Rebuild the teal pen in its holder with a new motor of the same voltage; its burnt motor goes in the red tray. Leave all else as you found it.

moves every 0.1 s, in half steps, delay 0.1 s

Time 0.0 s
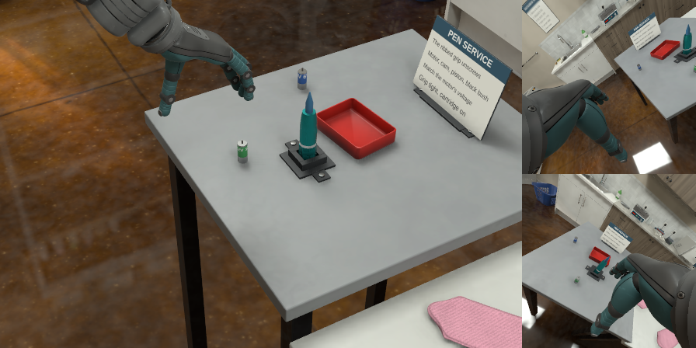C541 R479675497500600501588500547096t515488623i521606624m504606625r487607622e409560450 L429671582500600500411501454096t515512623i521394624m504394625r487393622e350682613

hold
B500499505
B500498519
B500496537
B500494553
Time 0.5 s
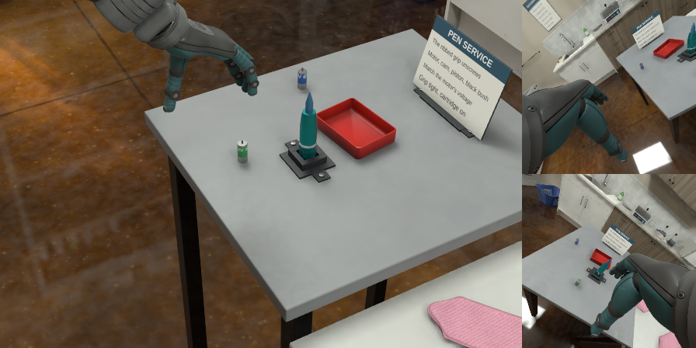C541 R482675504500600501586500551096t515488623i521606624m504606625r487607622e415560453 L428671587500600500414501449096t515512623i521394624m504394625r487393622e348682613

B499493562
B499492563
B499493558
B499494547
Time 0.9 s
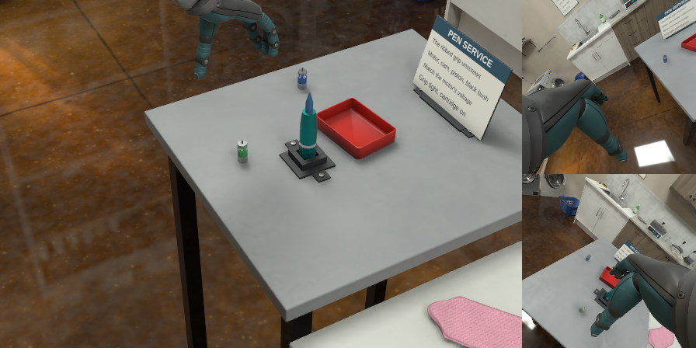C541 R490675526499600500576500564096t515488623i521606624m504606625r487607622e429560463 L422671598500600500423501436096t515512623i521394624m504394625r487393622e340682612

B500497531
hold
hold
hold
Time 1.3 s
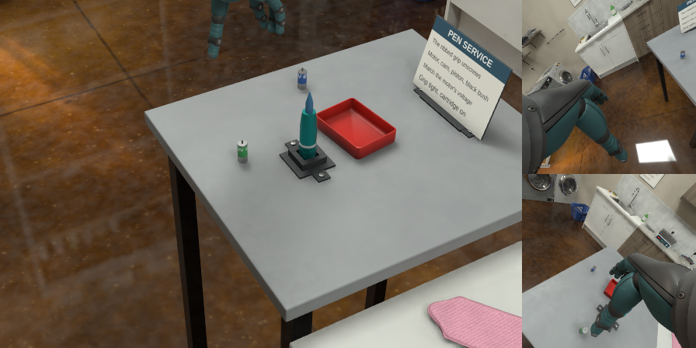C541 R492675536499600500571500570096t515488623i521606624m504606625r487607622e438560471 L419671604500600501428501431096t515512623i521394624m504394625r487393622e335682610

hold
hold
hold
hold
R500504500 L500504500
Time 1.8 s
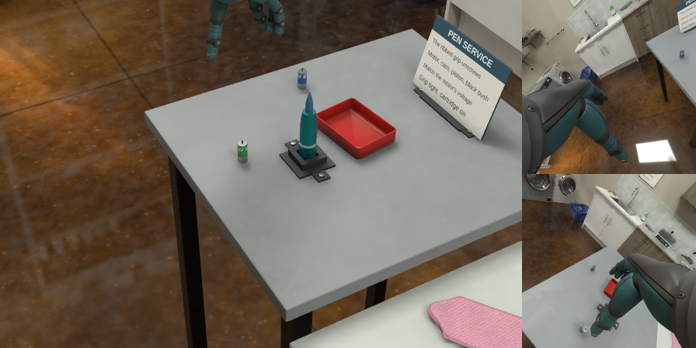C541 R492675536499600501571500570096t515488623i521606624m504606625r487607622e438560471 L419671604500600501428501431096t515512623i521394624m504394625r487393622e336682610

R500518500e500518500 L500518500e500518500
R500534500e499534502 L500534500e500536500
R500548500e502548499 L498548501e498546501
R500554500e506556492 L500554500e494546500
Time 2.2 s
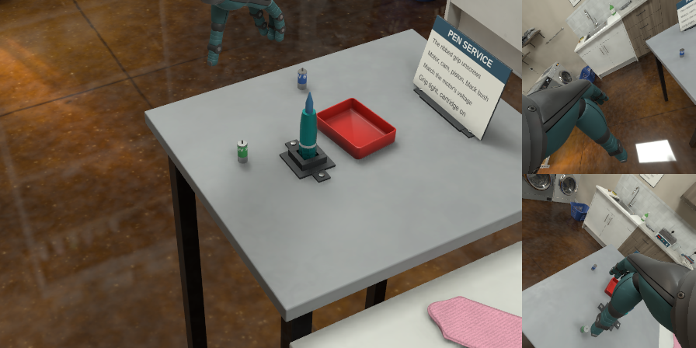C541 R492679536499600501571500570096t515488623i521606624m504606625r487607622e439564471 L420675604500600501428501431096t515512623i521394624m504394625r487393622e335685610

R500550500e505552494 L500552500e494544500
R500540500e500540500 L500542500e500542500
R500540500e498540501 L500538500e502540499
R500542500e500542500 L500540500e502542499
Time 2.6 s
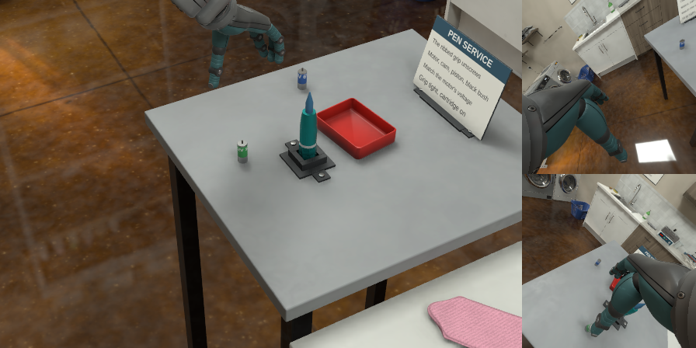C541 R492691536499600501571500570096t515488623i521606624m504606625r487607622e439577470 L420687604500600501428501431096t515512623i521394624m504394625r487393622e334697610

R500534500e495532506 L500534500e506540500
R500516500e492516509 L500518500e508528500
R500504500e495502506
hold
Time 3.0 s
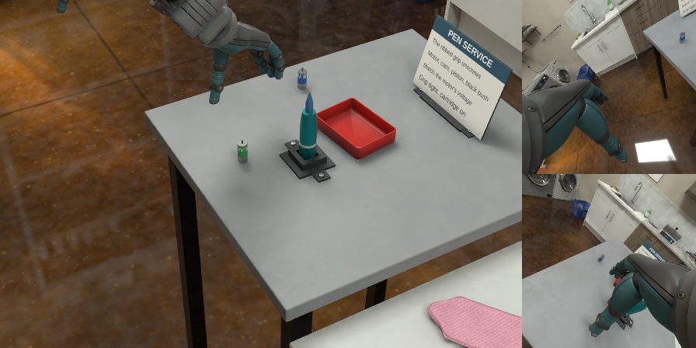C541 R492696536499600501572500570096t515488623i521606624m504606625r487607622e438581471 L419692604500600501428501431096t515512623i521394624m504394625r487393622e335703610

hold
hold
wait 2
Ri501500500r500487501
Ri502500500m501500500r500460494
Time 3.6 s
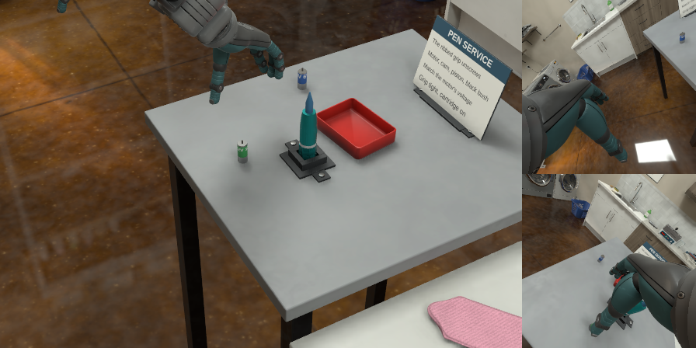C541 R492696536499600501571500570096t515488623i521606624m504606625r487607622e438581471 L420692604500600501428501431096t515512623i521394624m504394625r487393622e336703610

Rm502500500r502439468
Ri502500500m502500500r503448451
Rr503474452
hold
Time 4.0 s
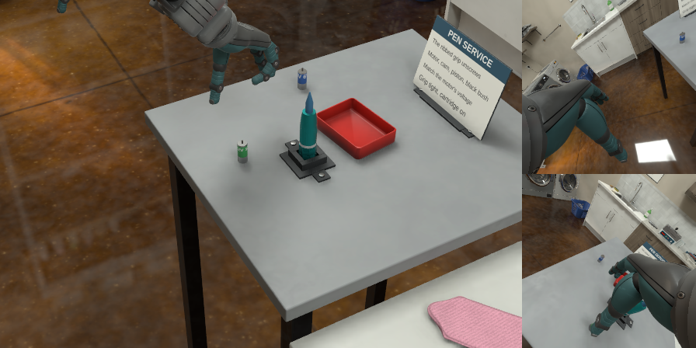C541 R492696536499600501571500570096t515488623i523605624m506606625r489546594e438581471 L420692604500600501428501431096t515512623i521394624m504394625r487393622e335703610

Rr500500490
Rr500500497
hold
Re499510488
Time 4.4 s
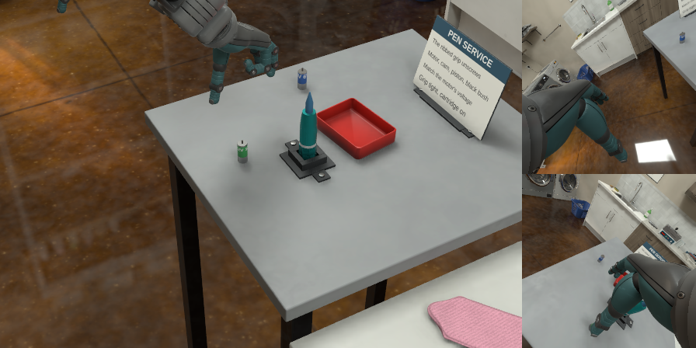C541 R492696536499600501571500570096t515488623i524605624m506606625r490540567e438581471 L420692604500600501428501431096t515512623i521394624m504394625r487393622e335703610

Re496516478
Re495520476
Re495520474
Re495526470
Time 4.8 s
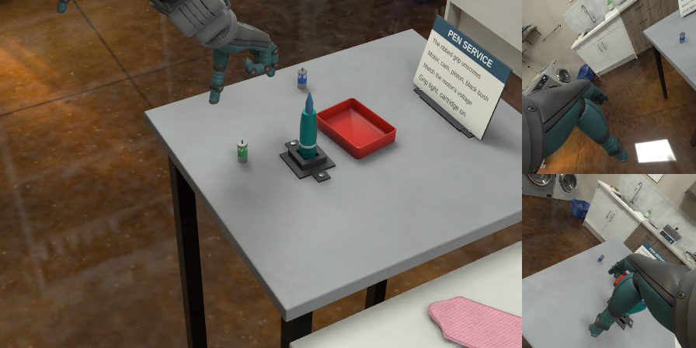C541 R492696536500600501572500570096t515488623i524605624m506606625r490540566e438584468 L419692604500600501428501431096t515512623i521394624m504394625r487393622e336703610

Re494530466
Re494536464
R499500498e493542462
Re491546461
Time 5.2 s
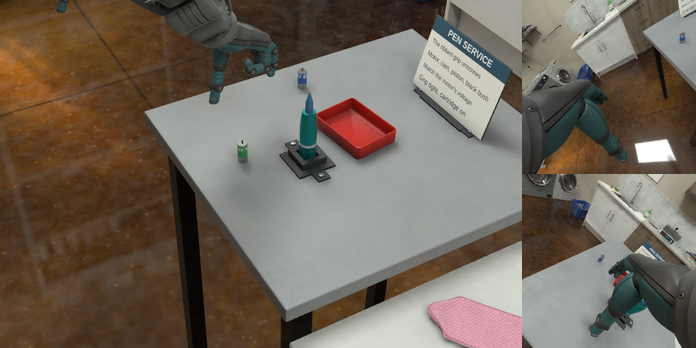C541 R492696536500600501571500570096t515488623i524605624m506606625r490540566e436592459 L420692604500600501428501431096t515512623i521394624m504394625r487393622e336703610

Re492550465
Re490548467
Re492548471
Re492548473
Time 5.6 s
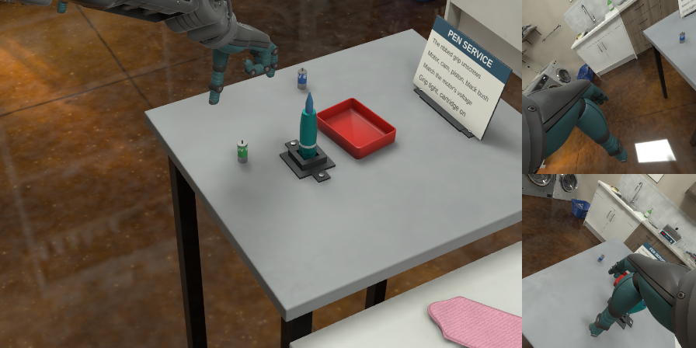C541 R492696536500600501571500570096t515488623i524605624m506606625r490540566e434602452 L420692604500600501428501431096t515512623i521394624m504394625r487393622e336703610

Re494546479
Re492542481
R500502500e493542483
Re491540482
